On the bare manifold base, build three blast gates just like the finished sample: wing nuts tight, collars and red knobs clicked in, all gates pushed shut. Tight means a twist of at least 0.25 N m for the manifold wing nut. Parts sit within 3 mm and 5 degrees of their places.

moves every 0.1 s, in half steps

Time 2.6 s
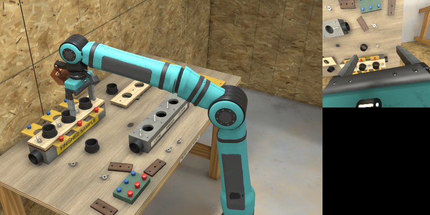C534 R426700552500600501458501409110

R502498499
E510508
E535525
E565547
E585561
E583560
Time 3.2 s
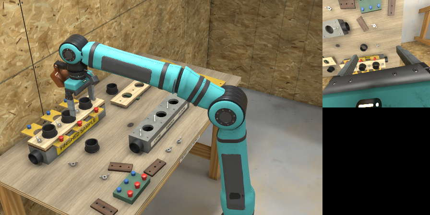C534 R426700552500600501458501409110

E559543
hold
hold
hold
hold
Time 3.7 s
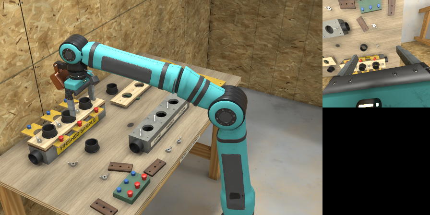C534 R426700552500600501458501409110

hold
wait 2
B500496500
B500488500
B500478500
B501469500
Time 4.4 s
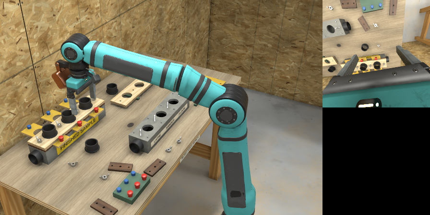C534 R428700555500600501458501409110

B501461501
B501453501
B501445500
B501439500
B501434500
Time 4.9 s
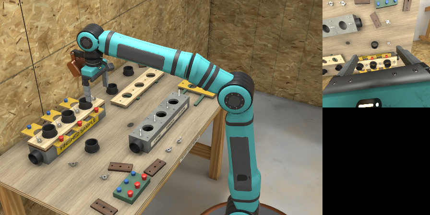C534 R438700578500600501458501409110

B501430501
B501427501
B501426501
B501426500
B501427500
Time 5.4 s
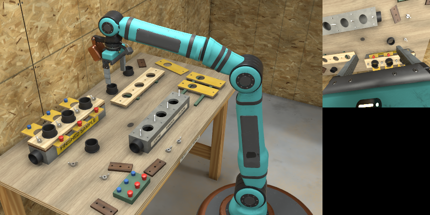C534 R453700612500600501458501409110

B501430500
B501434501
B501439501
B501445500
B501452500
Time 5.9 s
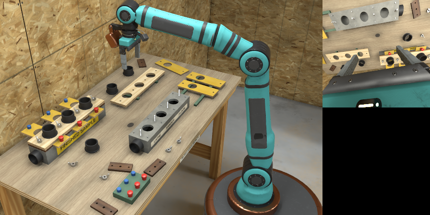C534 R467700642500600500458500409110

B500460500
B500468500
B500478500
B500487500
R501498497
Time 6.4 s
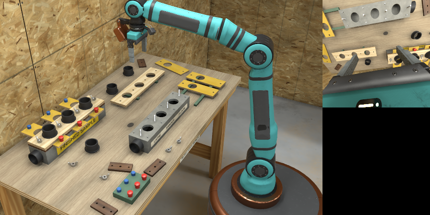C534 R473700655500600500458500409110

hold
hold
hold
hold
R503498497
R499500489
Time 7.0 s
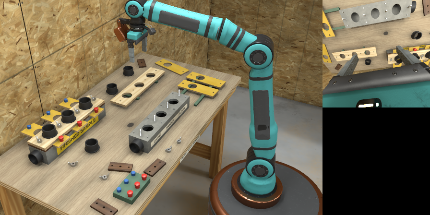C534 R473700655500600501458501409110

R496510469500498500500
R493524446500494500500
R488544422500492500500
R484562406500492500500
R482574397500492500500
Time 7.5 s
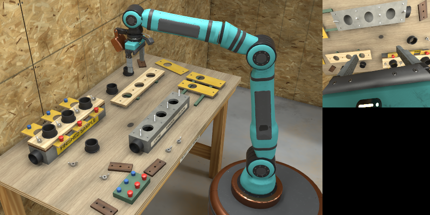C534 R470708641500600501462501408110

R482580395498490501460
R483582395498490501460
R483584395498490501462
R483584396498492501500
R482584396498492501500
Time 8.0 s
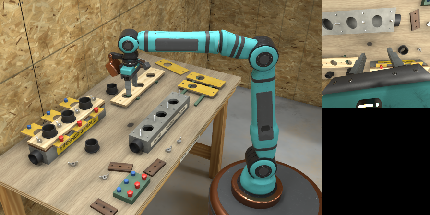C534 R466726619501600501468501405062

R484584396498490501500
R483584396498490501500
R482584397498490501500
R482582397498492501500
R484582397499492502500
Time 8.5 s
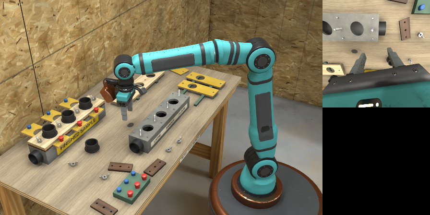C534 R462744597501600500475501403062

R483582397499492502500
R484584397498490500500
R484584397500490500500
R483584399500490500500
R484584401498492500500
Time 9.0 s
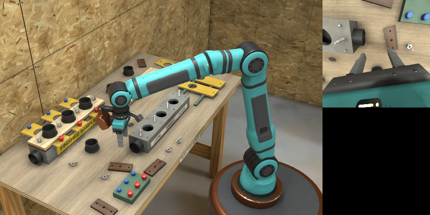C534 R458762575500600501482501402062

R485584411498492500500
R488580423498494500500
R491564447
R497544468498498502500
hold
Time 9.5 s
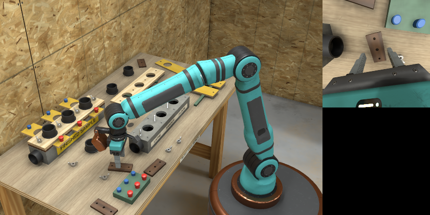C534 R455777562500600500485500401062

hold
R502500500
hold
hold
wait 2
R502492502
